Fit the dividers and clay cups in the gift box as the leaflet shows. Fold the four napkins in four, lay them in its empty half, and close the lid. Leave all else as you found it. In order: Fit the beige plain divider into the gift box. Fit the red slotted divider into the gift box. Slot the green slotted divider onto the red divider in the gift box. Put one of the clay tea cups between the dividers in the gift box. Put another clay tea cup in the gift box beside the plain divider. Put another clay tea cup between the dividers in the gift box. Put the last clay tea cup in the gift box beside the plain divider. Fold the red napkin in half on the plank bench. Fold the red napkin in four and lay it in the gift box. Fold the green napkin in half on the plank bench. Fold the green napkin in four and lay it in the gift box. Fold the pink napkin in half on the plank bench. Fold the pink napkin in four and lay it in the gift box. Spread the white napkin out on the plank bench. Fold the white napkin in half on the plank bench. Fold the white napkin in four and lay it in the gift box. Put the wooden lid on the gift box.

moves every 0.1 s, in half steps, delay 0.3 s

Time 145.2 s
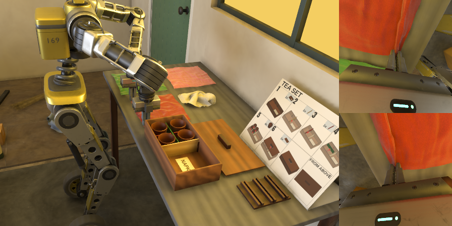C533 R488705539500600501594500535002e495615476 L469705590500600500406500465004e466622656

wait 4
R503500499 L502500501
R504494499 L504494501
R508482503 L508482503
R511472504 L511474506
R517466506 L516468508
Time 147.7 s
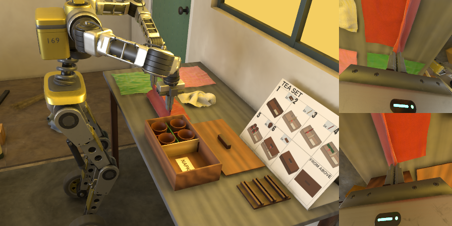C533 R514689548500600501594500535002e500606483 L495689599500600500406500465002e466611661

R512508502 L511510506
R506504500 L505504504
hold
R501500498
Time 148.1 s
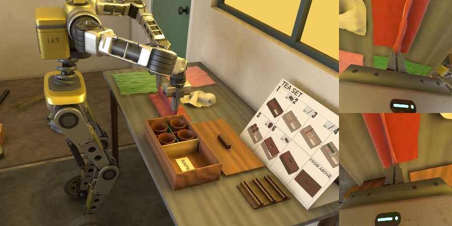C533 R520692550500600501594500535002e502607486 L501692602500600500406500465002e466612660

hold
L499502502
R503502499 L501504503
R506506500 L503506503
R510510501498500499500 L509510505
R514514503 L513516506
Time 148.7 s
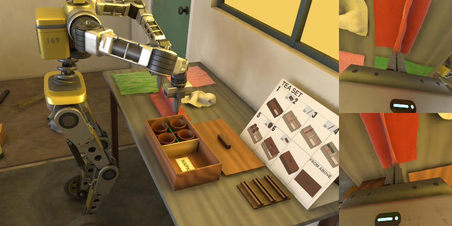C533 R521693550500600501594500535002e503608487 L502693602500600500406500465002e466612659

R516520503 L514520507
R518524502 L514524507
R516526501 L514526507
R514526503 L513528506
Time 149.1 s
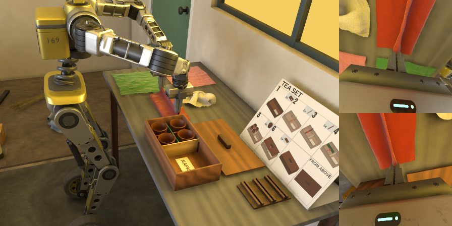C533 R523694551500600500593500535002e504609489 L504695603500600500406500465002e466614659

R512524502 L510526508
R511522499 L506522506
R507516498 L505516504
R503512497 L501512503
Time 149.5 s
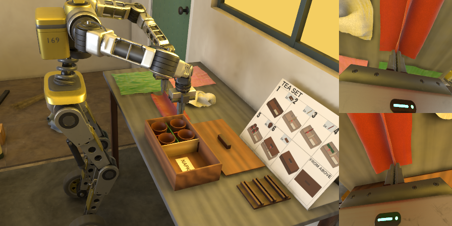C533 R527700552500600500593500535002e505611492 L508700604500600500406499465002e467617657

L499508502
hold
hold
hold
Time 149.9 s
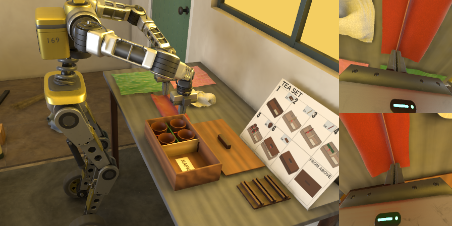C533 R528703553500600500593500536002e505613494 L509703604500600500406500465002e467619656

R503502497500500500510 L499506502500500500510
R505502498500500500516 L501506503500500500516
R504500499 L503504503
R503498503500500500508 L504500501500500500508
R505500504 L504500501
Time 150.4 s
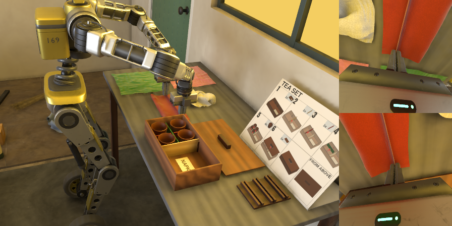C533 R529703553500600501593500536004e505614494 L509703605500600500406500465010e467619655

R505500504500500500508 L506500502500500500508
R505500504 L506500502
R506500502500500500508 L506500502500500500508
R504500501 L504500501
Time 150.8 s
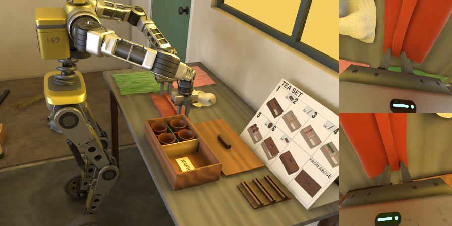C533 R530703553500600501594500535026e505614494 L510704605500600500406500465026e467620655

R504500501 L504500501
hold
hold
hold
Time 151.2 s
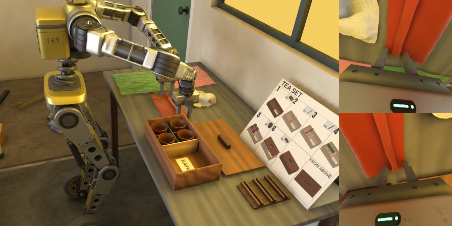C533 R531703553500600500593500535042e506614495 L511704606500600500406500465042e467620655

R502500501 L504500501
R506500502 L506500502
R509500503 L509500503
R513502505 L513500505
R517502506 L515500505
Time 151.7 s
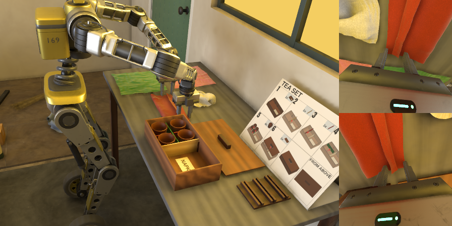C533 R531703553500600500594500535042e506614495 L512704606500600500406500465042e467620655

R518502508 L519500507
R518500508 L519500507
R519500507 L518502508
R521500507 L518502508
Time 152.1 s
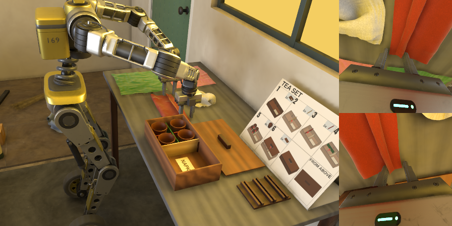C533 R534704554500600501594500535042e506614497 L514704607500600500406500465042e467620654

R521502507 L519500507
R517500506 L519500507
R513500505 L515500505
R511500504 L511500504
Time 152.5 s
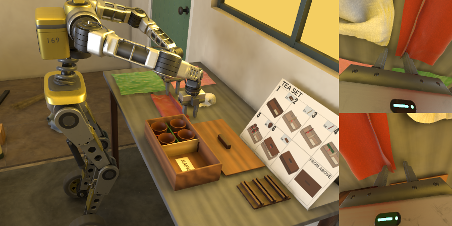C533 R538704556500600500594500535042e507615500 L519704609500600500406500465042e468621652

R508500503 L508500503
hold
hold
hold
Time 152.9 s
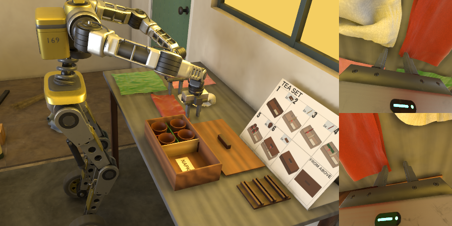C533 R542704557500600501594500535042e508616503 L522704610500600500406500465042e468622650

R500494500 L500494500e504488499
R502486501 L502486501
R502476501 L504476501
R502468501 L501468503
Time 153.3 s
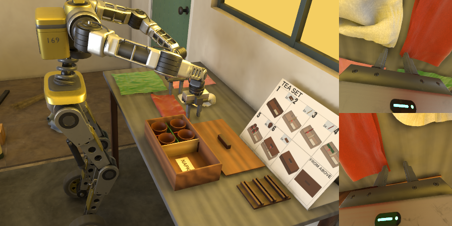C533 R542703557500600500594500535042e508616503 L522704610500600500406500465042e469621650

R501464503500504500500 L499462504
R498464506500508500506e501476496 L495462509500500500490
R494472506500514500500 L488468515
R491482507498520499500 L481478519
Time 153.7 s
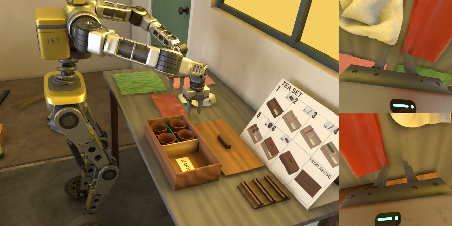C533 R542697558500600500594500534042e508613501 L523697610500600500406500465042e469617652

R486494510500526500500 L478486522
R483498511500528500500 L474490525
R482500509500530500500 L470492526
R483500511500530500500 L469492527
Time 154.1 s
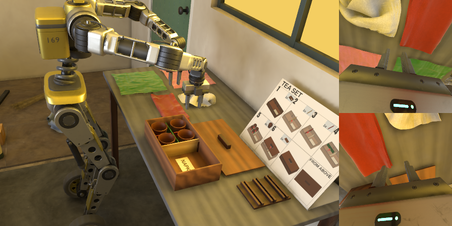C533 R541693559500600500597500523048e508610501 L520692614500600500406500465032e467614656

R483500511500530500500 L472492526
R483500511500530500500 L472494526
R483498511500530500500 L472494526
R483498511500530500500 L472492526
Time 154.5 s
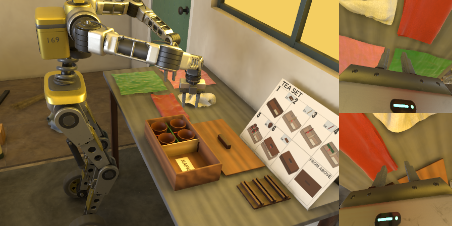C533 R537693562500600500600500500048e508610501 L513690619500600500406500465032e464611665

R483500511500530500500 L472492526e479484529
R483500511500530500500e501496503 L470492526
R483498511500530500500e503494510 L470492526
R483498511500530500500 L472490526
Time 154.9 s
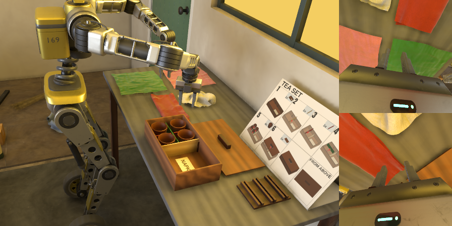C533 R533692564500600500597500477048e508610502 L507688625500600500406500465032e459610672

R482502511500530500500 L472492526
R482502511500530500500 L470494526
R483498511500530500500 L472492526
R483498511500530500500 L471492528
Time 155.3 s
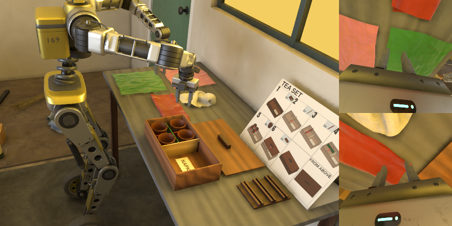C533 R530692566500600500590500456048e509609503 L501686631500600500406500465032e453606678

R483500511500530500500 L471492528
R483500511500530500500 L472492526
R483500511500530500500 L472492526
R484500509500530500500 L470492526
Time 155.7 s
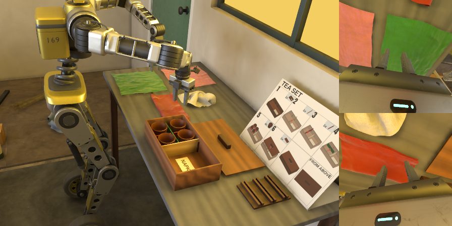C533 R526692569500600500577500436048e509610504 L494685637500600500406500465032e447605684

R482500511500530500500 L470492526
R482500511500530500500 L472492526
R483500511500528500500 L472492526
R483500511500528500500 L470494526
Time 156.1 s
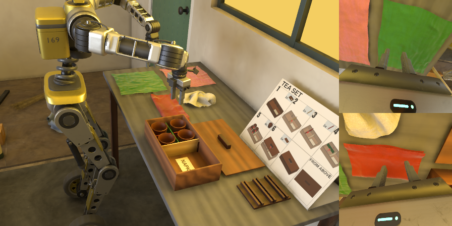C533 R522692571500600500560500420048e509610505 L488683642500600500406500465032e440604689

R486502510500526500500 L461496522
R489506509500520500500e502498507 L450496521
R489508507500512500500 L440498520e445492519
R492510506500508500500 L429502516
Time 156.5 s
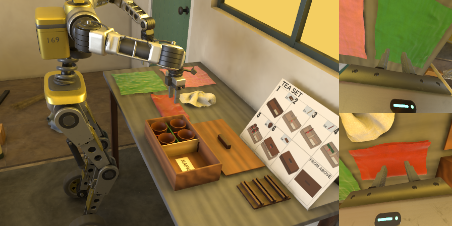C533 R518692574500600500542500409048e509611507 L481681648500600500406500465032e432603694

R492514504 L421504513
R494516504 L415506513
R497516503 L413506512
R497516503 L415506513
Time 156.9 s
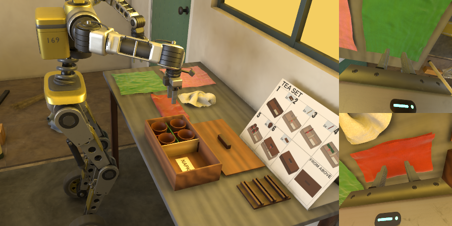C533 R516695575500600500533500406048e510612509 L465681652500600500406500465032e415603699

R495516502 L425506510
R495512502 L438504508
R497508501 L454502505
R499506502 L469502504
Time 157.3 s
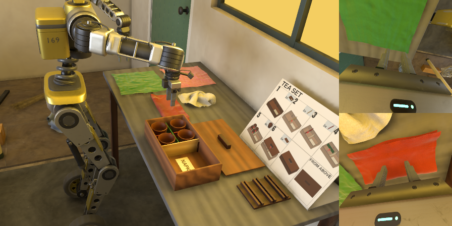C533 R515698576500600500533500406048e510613510 L449682655500600500406500465032e400604700

L486502504
hold
L500500500
hold
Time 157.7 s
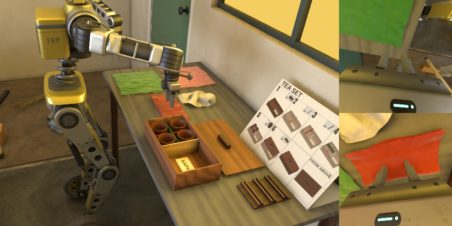C533 R515700576500600500533500406048e509615511 L440683656500600500406500465032e387606699

hold
R500502500
R500506500
R499510502
R499512502
R500514500
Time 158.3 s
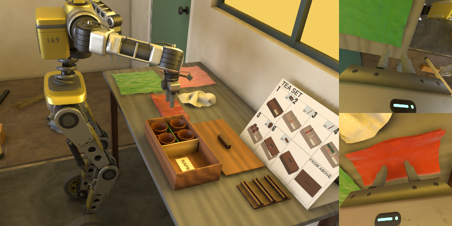C533 R515700576500600500533500406048e509615511 L439683656500600500406500465032e386606699

R500516500502500501500
R499514502
R500510500
R500508500
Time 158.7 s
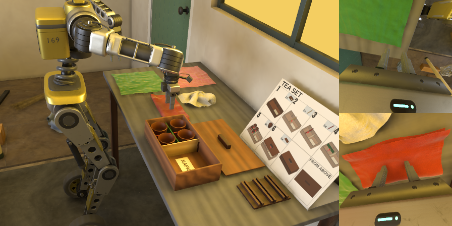C533 R515703576500600500533500406048e509616512 L439683656500600500406500465032e386606699

R500506500
R500504500
R500504500
hold
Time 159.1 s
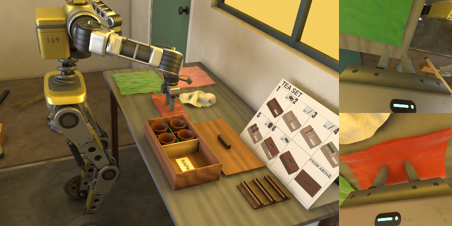C533 R515705577500600501533500406048e509618512 L439683656500600500406500465032e386606699

hold
R500502500500500500493
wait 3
R500504500500500500496
hold
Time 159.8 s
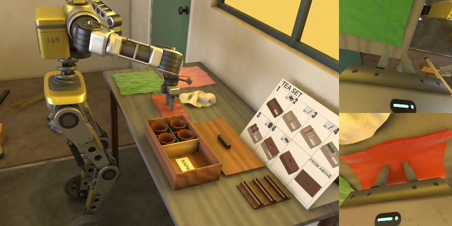C533 R515705577500600500533500406041e509618512 L439683656500600500406500465032e386606699

hold
hold
R500502500500500500494
hold
hold
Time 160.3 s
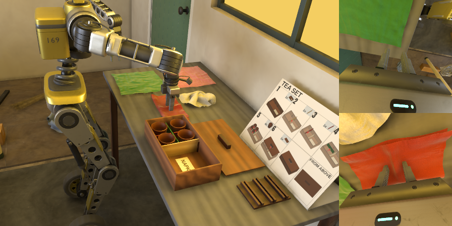C533 R515705577500600500533500406037e509618512 L439683656500600500406500465032e386606699

hold
R500504500500500500495
hold
hold
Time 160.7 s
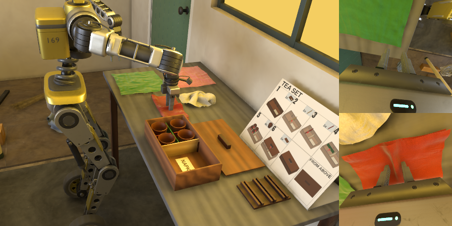C533 R515705577500600500533500406032e509618512 L439683656500600500406500465032e386606699

hold
R499502497500500500495
hold
hold
hold
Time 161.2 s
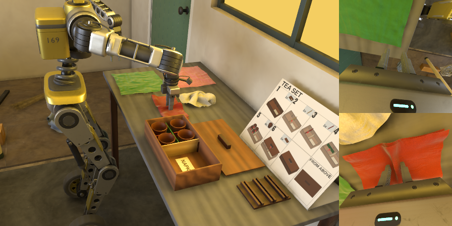C533 R515705577500600500533500406027e509618512 L439683656500600500406500465032e386606699

R501504498500500500495
hold
hold
R500502500
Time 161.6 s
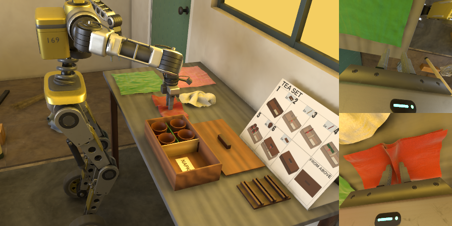C533 R515705577500600501533500406017e509618512 L439683656500600500406500465032e386606699

R500502500500500500495
hold
hold
hold
R500504500500500500496
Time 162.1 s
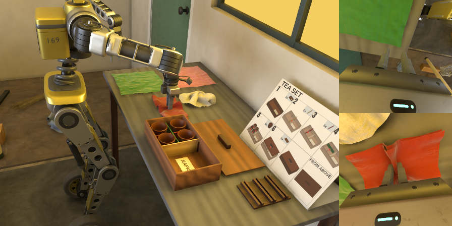C533 R515705577500600501533501406012e509618512 L439683656500600500406500465032e386606699

hold
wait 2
R500502500499500502495
hold
R500504500500500500495
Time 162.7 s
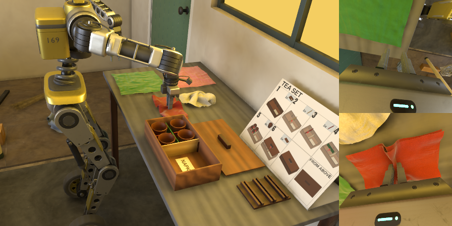C533 R515705577500600501533501406010e509618512 L439683656500600500406500465032e386606699

R500504500500500500495
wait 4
R500500500
R500496500
R500492500
R500486500
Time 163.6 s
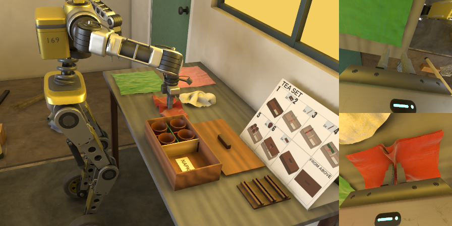C533 R515705577500600500533500406009e509618512 L439683656500600500406500465032e386606699

R501480498
R501478498
R500476500
R499476502
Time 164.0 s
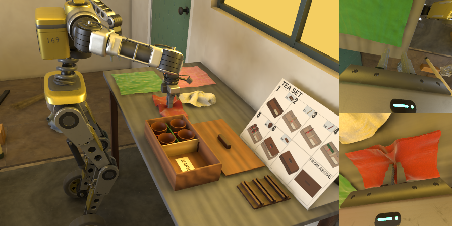C533 R515703576500600500533500406009e509617511 L439683656500600500406500465032e386606699

R499476502
R500474500
R500470500
R500468500
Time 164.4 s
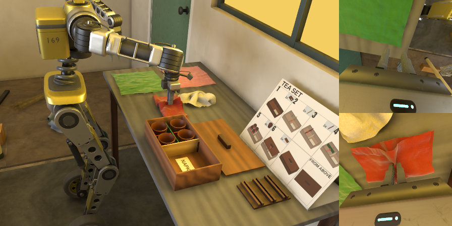C533 R515698576500600500533500406009e509615510 L439683656500600500406500465032e386606699

R500466500
R500464500
R500464500e501474496
R500464500
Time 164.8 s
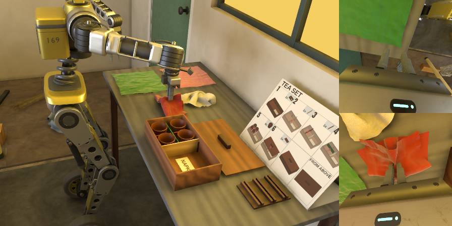C533 R515692576500600501533501406009e510611509 L439683656500600500406500465032e386606699

R500466500
R500464500
R500464500
R500464500
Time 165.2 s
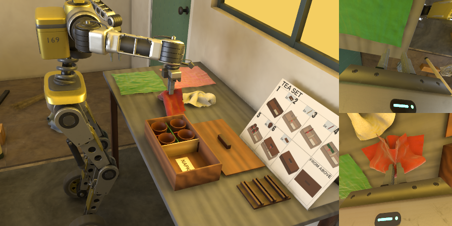C533 R515683576500600500533500406009e510606507 L439683656500600500406500465032e386605699

R498468499
R500474500
R500482500
R500488500
